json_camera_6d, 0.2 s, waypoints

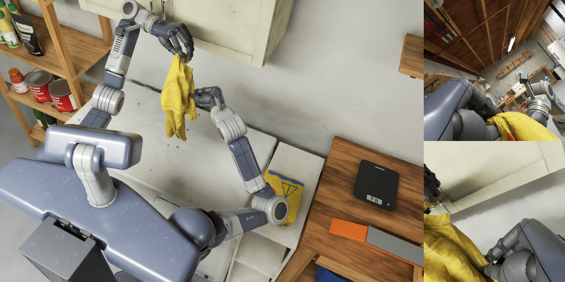R -57 -153 1100, -81 -15 57, 51 -66 55, 0, tips 15 41 125, 22 51 126, 2 48 125, -13 47 121, -27 49 109. L -85 -255 1015, 54 81 24, -55 13 82, 0, tips 14 -39 124, 23 -51 126, 3 -53 127, -12 -48 122, -28 -49 109. Base. Camera 1211, 5 -63 -77
{"right": {"position": [-0.057, -0.153, 1.100], "rotation": [-0.293, -0.733, -0.614, 0.513, -0.662, 0.547], "gripper": 0.000, "thumb": [0.015, 0.041, 0.125], "index": [0.022, 0.051, 0.126], "middle": [0.002, 0.048, 0.125], "ring": [-0.013, 0.047, 0.121], "little": [-0.027, 0.049, 0.109]}, "left": {"position": [-0.085, -0.255, 1.015], "rotation": [-0.635, 0.576, -0.515, -0.553, 0.126, 0.823], "gripper": 0.000, "thumb": [0.014, -0.039, 0.124], "index": [0.023, -0.051, 0.126], "middle": [0.003, -0.053, 0.127], "ring": [-0.012, -0.048, 0.122], "little": [-0.028, -0.049, 0.109]}, "base": [0.000, 0.000, 0.000]}

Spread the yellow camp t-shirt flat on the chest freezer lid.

{"right": {"position": [-0.040, -0.155, 1.091], "rotation": [-0.383, -0.687, -0.617, 0.521, -0.713, 0.470], "gripper": 0.000, "thumb": [0.019, 0.074, 0.108], "index": [0.019, 0.030, 0.116], "middle": [0.005, 0.039, 0.120], "ring": [-0.013, 0.048, 0.122], "little": [-0.027, 0.049, 0.109]}, "left": {"position": [-0.085, -0.254, 1.015], "rotation": [-0.635, 0.576, -0.515, -0.554, 0.125, 0.823], "gripper": 0.000, "thumb": [0.019, -0.071, 0.109], "index": [0.018, -0.032, 0.117], "middle": [0.005, -0.042, 0.121], "ring": [-0.012, -0.048, 0.122], "little": [-0.027, -0.049, 0.109]}, "base": [0.000, 0.000, 0.000]}
